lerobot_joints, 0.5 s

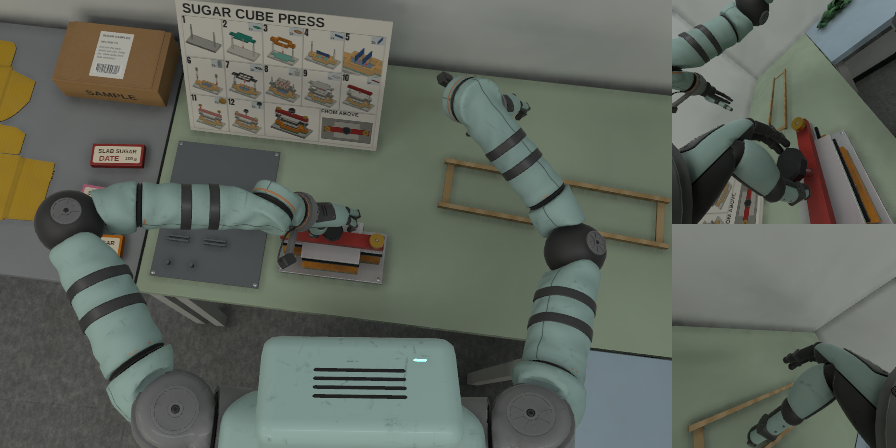R joints 69 37 -43 75 152 143 -142, 615 -256 199, 0 0 -100, 44 -90 0, 81, tips 12 -11 103, 20 89 104, 6 90 105. L joints 88 58 -87 123 85 -46 32, 398 41 171, 1 1 -100, -33 94 1, 51, tips 12 -7 105, 20 -71 106, 5 -71 105. Torso joints 263. Base. Camera 83 21 1234, 29 1 -96, 4 -100 0
{"right_j1.pos": 69.1, "right_j2.pos": 37.4, "right_j3.pos": -43.2, "right_j4.pos": 75.0, "right_j5.pos": 152.3, "right_j6.pos": 143.1, "right_j7.pos": -141.8, "right_grip.pos": 100, "right_thumb_x.pos": 12.5, "right_thumb_y.pos": -10.5, "right_thumb_z.pos": 103.1, "right_index_x.pos": 19.8, "right_index_y.pos": 89.4, "right_index_z.pos": 104.2, "right_middle_x.pos": 5.5, "right_middle_y.pos": 89.5, "right_middle_z.pos": 105.2, "left_j1.pos": 88.1, "left_j2.pos": 58.2, "left_j3.pos": -87.1, "left_j4.pos": 123.1, "left_j5.pos": 84.8, "left_j6.pos": -45.7, "left_j7.pos": 32.0, "left_grip.pos": 64, "left_thumb_x.pos": 12.5, "left_thumb_y.pos": -7.2, "left_thumb_z.pos": 104.6, "left_index_x.pos": 20.3, "left_index_y.pos": -71.0, "left_index_z.pos": 105.6, "left_middle_x.pos": 5.4, "left_middle_y.pos": -71.0, "left_middle_z.pos": 105.5, "t1.pos": 263.0, "forward.pos": 0.0, "left.pos": 0.0, "turn_left.pos": 0.0}

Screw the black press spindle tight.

{"right_j1.pos": 69.1, "right_j2.pos": 37.3, "right_j3.pos": -43.1, "right_j4.pos": 74.7, "right_j5.pos": 152.3, "right_j6.pos": 142.9, "right_j7.pos": -141.8, "right_grip.pos": 100, "right_thumb_x.pos": 12.6, "right_thumb_y.pos": -9.9, "right_thumb_z.pos": 103.6, "right_index_x.pos": 19.8, "right_index_y.pos": 89.4, "right_index_z.pos": 104.4, "right_middle_x.pos": 5.4, "right_middle_y.pos": 89.5, "right_middle_z.pos": 105.1, "left_j1.pos": 89.0, "left_j2.pos": 55.0, "left_j3.pos": -86.6, "left_j4.pos": 118.7, "left_j5.pos": 86.4, "left_j6.pos": -45.7, "left_j7.pos": 31.6, "left_grip.pos": 65, "left_thumb_x.pos": 12.6, "left_thumb_y.pos": -5.8, "left_thumb_z.pos": 104.5, "left_index_x.pos": 20.3, "left_index_y.pos": -71.9, "left_index_z.pos": 105.6, "left_middle_x.pos": 5.4, "left_middle_y.pos": -72.3, "left_middle_z.pos": 105.4, "t1.pos": 263.0, "forward.pos": 0.0, "left.pos": 0.0, "turn_left.pos": 0.0}
